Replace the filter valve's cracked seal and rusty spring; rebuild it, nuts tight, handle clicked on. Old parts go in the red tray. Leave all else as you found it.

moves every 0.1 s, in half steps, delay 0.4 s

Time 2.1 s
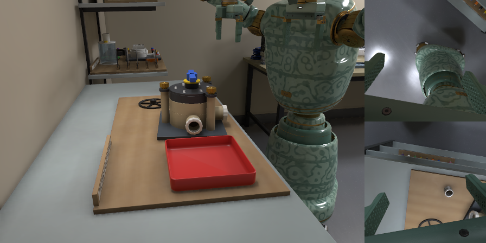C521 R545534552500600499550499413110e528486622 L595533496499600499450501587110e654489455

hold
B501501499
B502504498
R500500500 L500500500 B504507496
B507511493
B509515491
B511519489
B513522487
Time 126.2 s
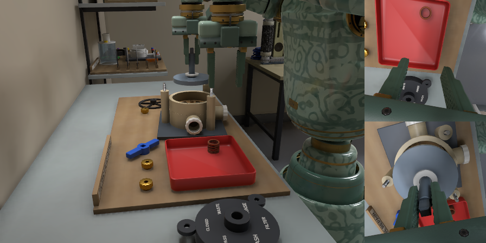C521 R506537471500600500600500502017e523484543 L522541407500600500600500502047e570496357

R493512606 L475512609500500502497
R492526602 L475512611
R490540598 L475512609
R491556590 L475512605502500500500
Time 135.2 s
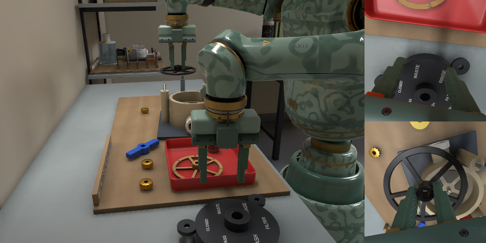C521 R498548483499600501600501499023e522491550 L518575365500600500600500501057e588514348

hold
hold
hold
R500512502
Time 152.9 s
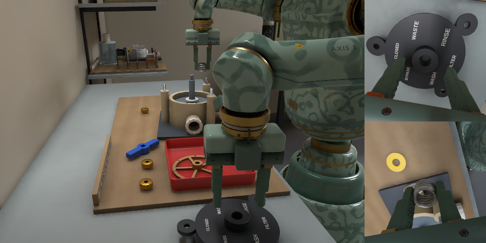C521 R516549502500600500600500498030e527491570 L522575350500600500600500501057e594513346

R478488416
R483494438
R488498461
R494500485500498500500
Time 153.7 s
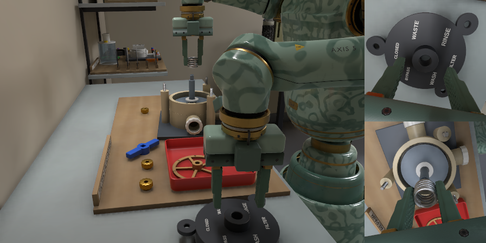C521 R507541469500600500600500501030e522487539 L522575350500600500600500501057e594513346

hold
hold
hold
R500498502
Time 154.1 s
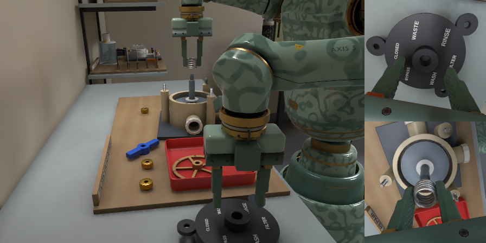C521 R506542469500600500600500502030e522487539 L522575350500600500600500501057e594513346

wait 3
R502514500 L502508502
R502530498 L502518502500498500500
R502544498 L502530502
R502550500 L500536502500498500500
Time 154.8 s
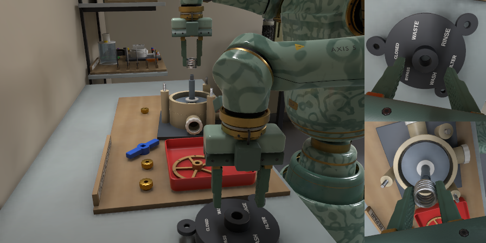C521 R506542469500600500600500502030e522487539 L522575350500600500600500501057e594513346

R502554502 L502532502
R500556502 L502522500
R502552500 L500510502
R502546500 L500502502500500500460
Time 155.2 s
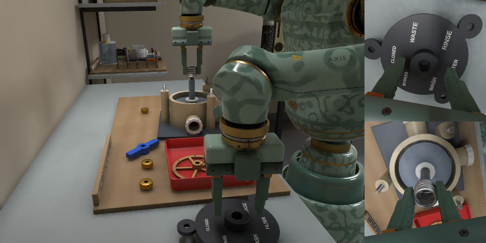C521 R506549469500600500600500502030e522491539 L522580350500600500600500502057e594514347

R502534500 L500498500500500500460
R500524502 L500498500500500502460
L500498500500500502490
R502502500 L500498500500500500490
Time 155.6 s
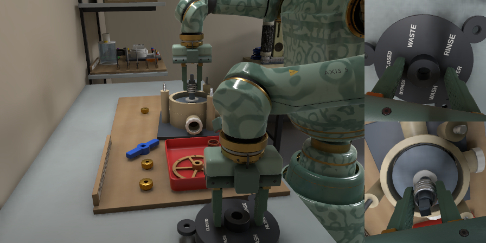C521 R506563469500600500600500502030e520500539 L522584350500600500600500502046e593516347

L500498500500500500490
hold
hold
hold
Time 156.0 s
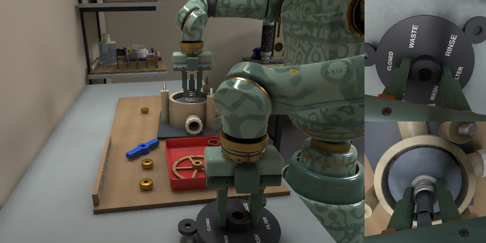C521 R506565469500600500600500502030e520502539 L522584350500600500600500502041e593516347

hold
R500502500500500500517
hold
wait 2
R502490502 L502490502
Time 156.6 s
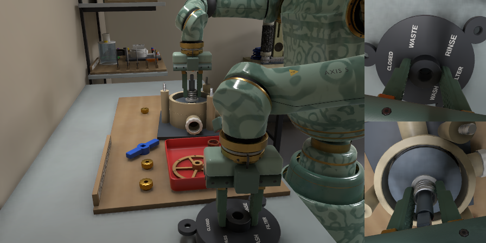C521 R506566469500600500600500502038e520502539 L522584350500600500600500502041e593516347

R502476502 L502476502
R502450500 L501450504
R500420500 L499422510
R495410505500490500500 L497416533
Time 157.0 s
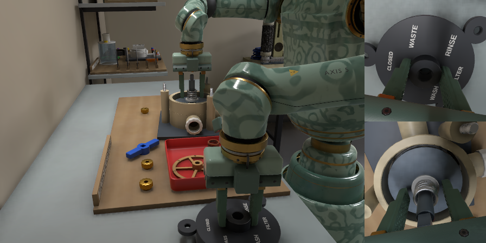C521 R506566469500600500600500502047e520502539 L522584350500600500600500502041e593516347

R488416512500474500500 L494430568
R475442522500450500500 L489446592
R458476532500424500500 L486452601e459484512
R449498540500408500500 L487454605e454482515
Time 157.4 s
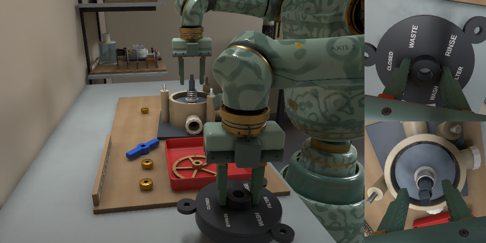C521 R506553469500600500600500503047e521495539 L522572352500600500600500503041e594513346

R447506542500404500500 L489454605e446482520
R449510540500402500500 L488456603
R449510540500402500500 L488456603
R449514540500402500497 L488456603
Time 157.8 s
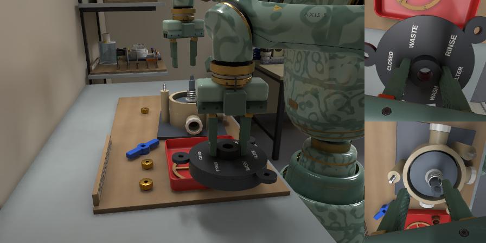C521 R498543476500600500584500554047e523486543 L519559374499600500600501503041e587509348

R447518540500402500500 L488454603500500498500
R449530540500402500500 L486456603
R449542538498404500500 L486458603
R451560537498406500500 L488460603502502500500
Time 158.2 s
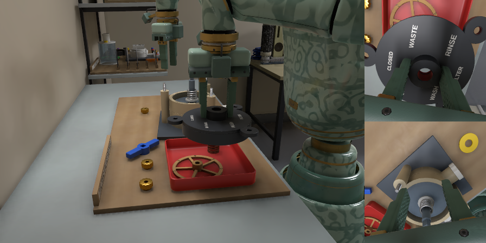C521 R488545483500600500535500594045e523486546 L516551394499600499600501503041e578506352

R454578535500412502500 L488464603
R458590532500422502500 L487470605
R464590527500430502500 L487474607
R473576520498444502500 L487482609
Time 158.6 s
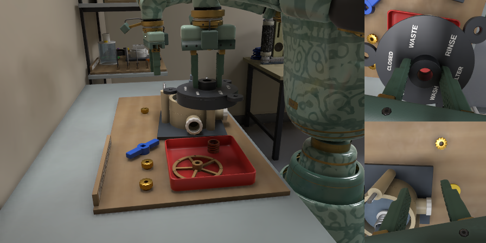C521 R475555493501600499456501590044e522491546 L513541419500600499600500503041e560497365

R484552512498464502500 L489490609
R493528505500482502500 L489494607
R498510502 L488496603
R500500500500498500500 L490498584
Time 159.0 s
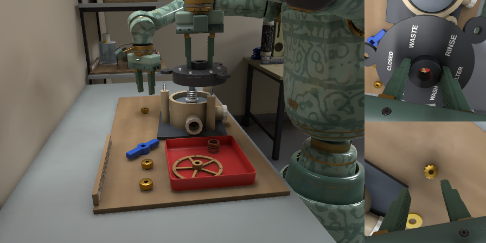C521 R467573499501600500419500559044e521500545 L510536439500600499600500502041e550492377

L492498558
L496498531
L499500510
hold
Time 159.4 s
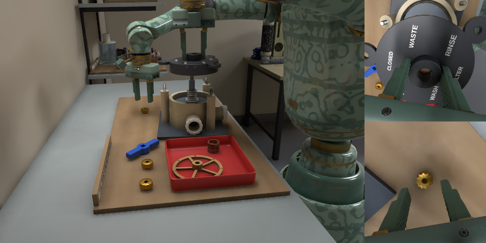C521 R466578500500600500413500549044e520505543 L507535462500600499600500502041e541489396

hold
L502496500
hold
hold
